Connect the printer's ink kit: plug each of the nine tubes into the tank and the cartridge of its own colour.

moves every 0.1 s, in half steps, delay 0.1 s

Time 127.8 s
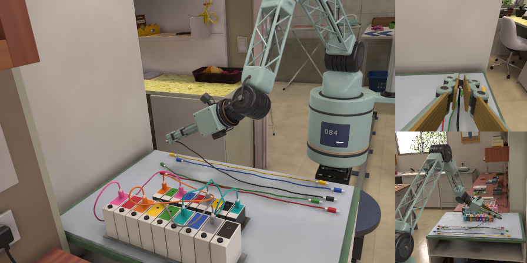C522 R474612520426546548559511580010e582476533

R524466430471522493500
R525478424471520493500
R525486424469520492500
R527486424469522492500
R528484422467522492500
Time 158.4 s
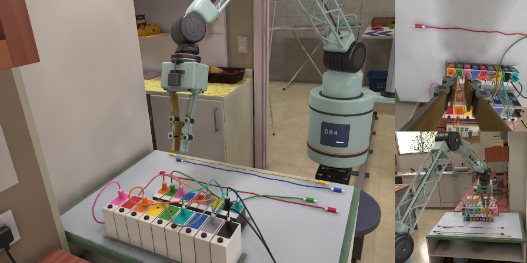C522 R483598478488595470584494446016e575458564

R554468505513520464500
R563482497513520464500
R566496490513520466500
R567506486513520466500
R568512484511520464500
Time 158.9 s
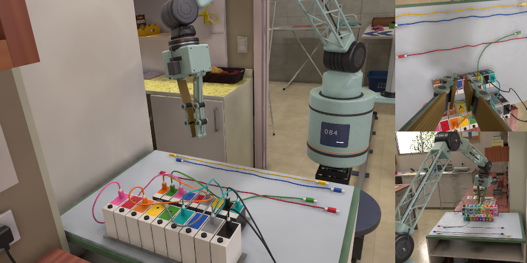C522 R498590479510597480568478430016e574459562

R566516483511522464500
R566518482511522464500
R566516482511520464500
R564518483511520466500
R566518483511520466500
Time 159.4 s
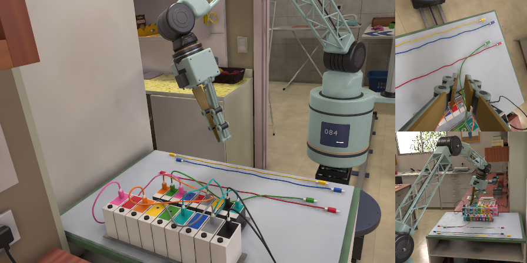C522 R513593475532594485548471417016e570467555

R566516482511520464500
R565516481509522463500
R564518483509522465500
R564520485511520466500
R562522482511520466500
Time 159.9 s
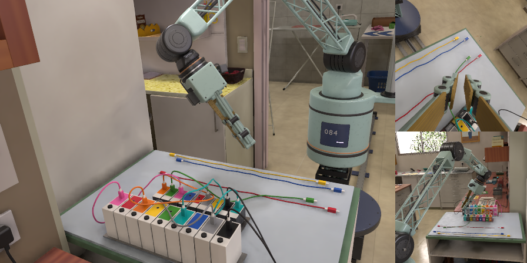C522 R532597471556581485519469407016e566476550

R562528482509522463500
R560530484509522465500
R555536485511522466500
R555540485511522466500
R551544486509522465500
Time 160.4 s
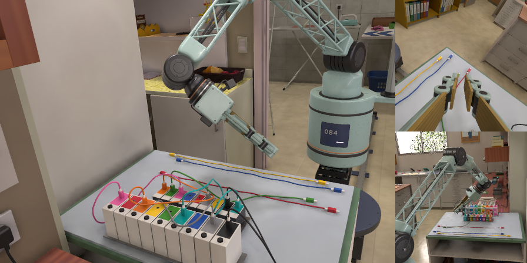C522 R546603467572566480496476403016e561485546

R547548487509522465500
R544550488510522467500
R544554488510520469500
R544560488509518471500
R542562488508516475500
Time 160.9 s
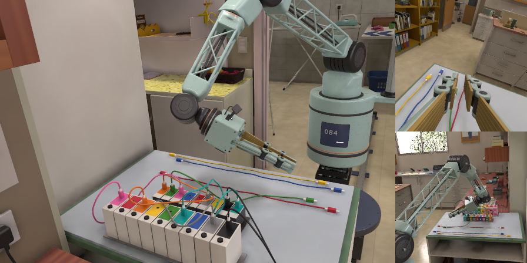C522 R560616463585544470470492405016e554497542

R540558489504510484500
R535550492501506494500
R527540492
R517526496
R507514498
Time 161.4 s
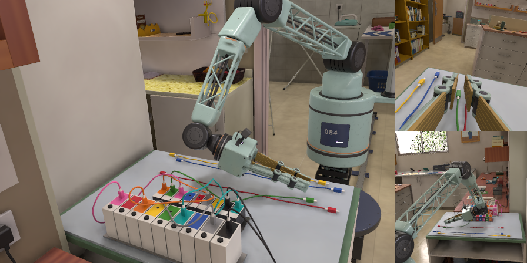C522 R569629460587534464462500408016e552508537

hold
R500498502
hold
R500502500500500500504
R500508498
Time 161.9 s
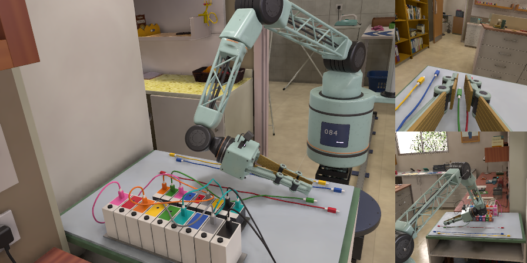C522 R571632460587534464462499408016e552508537

R500514498
R500518500
R500522500
R500524500
R500522500
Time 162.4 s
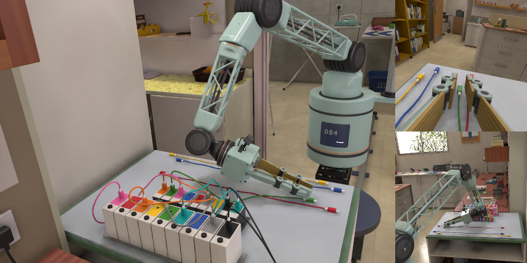C522 R571635460587534464462500408020e551512536

R500518500
R500512500
hold
hold
hold
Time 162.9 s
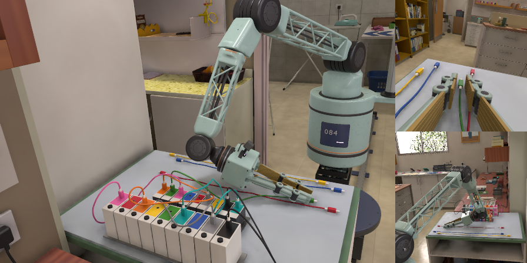C522 R571639460587534464462500408020e550515535

hold
R500500500500500500480
hold
hold
hold
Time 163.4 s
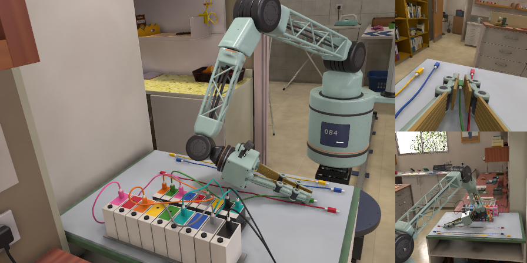C522 R571639460587534464462500408011e550515535

R500498500
R500486500
R500468500
R500444500500498502500
R500428500499496506500
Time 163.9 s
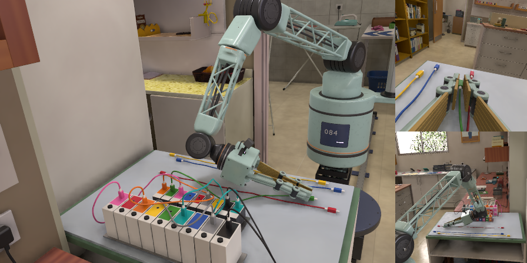C522 R571636460587534464462499408010e551512536

R498416500497488514500
R494412499492482523500
R485418494491478529500
R476426490490478531500
R463440485491478529500
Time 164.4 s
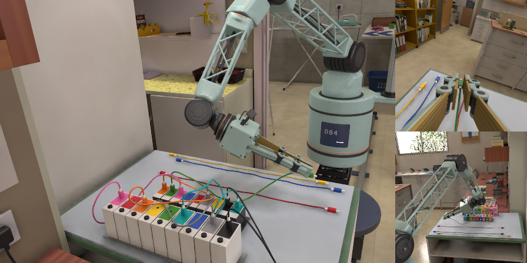C522 R569615460584546470472489405010e560492539

R453450480491478529500
R444462476489478528500
R438472474488478530500
R433480473488478530500
R433484473488480530500
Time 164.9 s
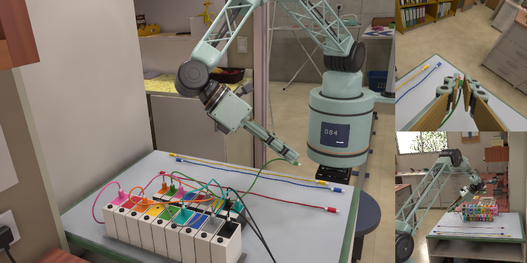C522 R556603454574565482497477403010e567485539

R433486473488480532500
R433486473488480532500
R433486471488480532500
R431488470488480532500
R431488472488480532500
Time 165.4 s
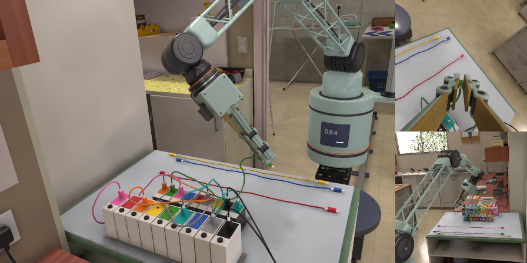C522 R540598448559580488521470407010e568487535

R431486472487480534500
R431486472487480534500
R431486472489480534500
R431488472489478534500
R431488470487478534500
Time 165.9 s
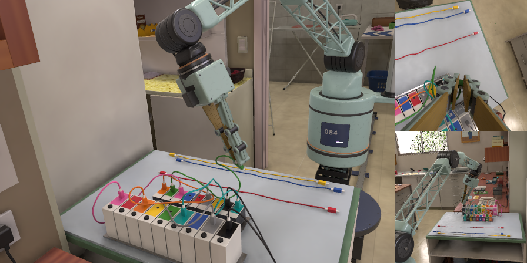C522 R522594441538592488546470417010e570488533

R431486470487480534500
R431486472487480534500
R431486472487478534500
R431486472487478534500
R431486470487480534500
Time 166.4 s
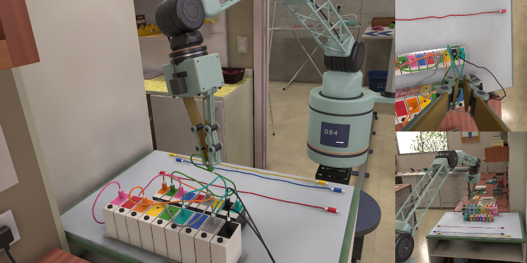C522 R502589433512598483571480433010e572487532

R429488470487480534500
R423502469487480534500
R419520470488480532500
R432550475490486524500
R455574483492494515500
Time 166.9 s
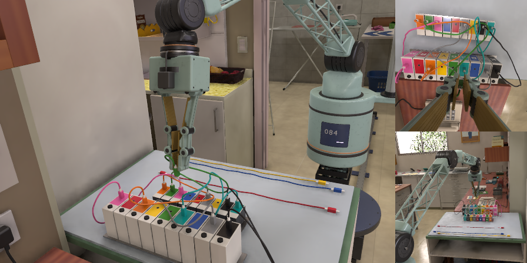C522 R483588425490596474586496449010e571488532

R476588490496498509500
R491580496
R500562500
R502550500
R501530502
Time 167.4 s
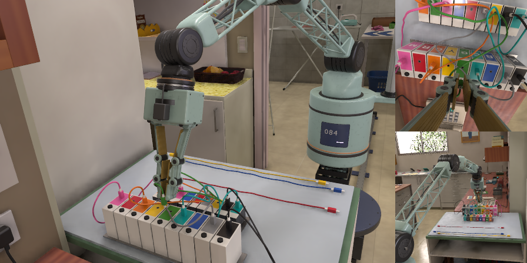C522 R477606422484594471588500452010e568495529

hold
hold
hold
R506502508498500501500
R514504520
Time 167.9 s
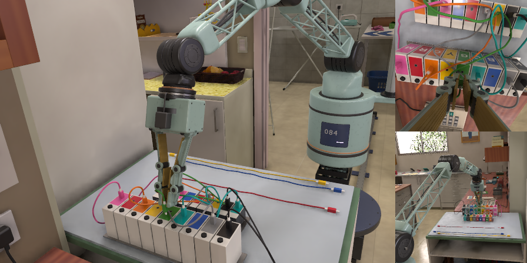C522 R477610422484594471588500452010e568496529

R516502527
R516502527
R515500524
R513500522
R504500507
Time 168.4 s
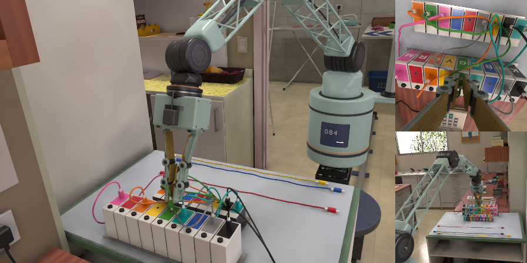C522 R480611427483594469588500452010e571487533

R496500493
R490502483
R490502483
R495500488498500501500
R499504496
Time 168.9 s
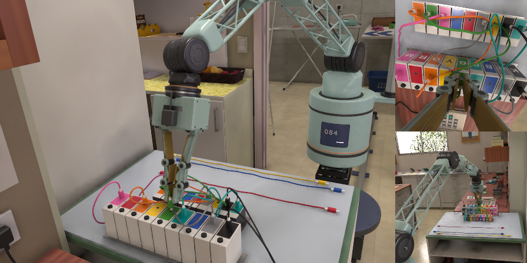C522 R480611427484594470588500452010e570490532

R500506500
R500510502
R500518500
R500526500502500499500
R500534498505500497500
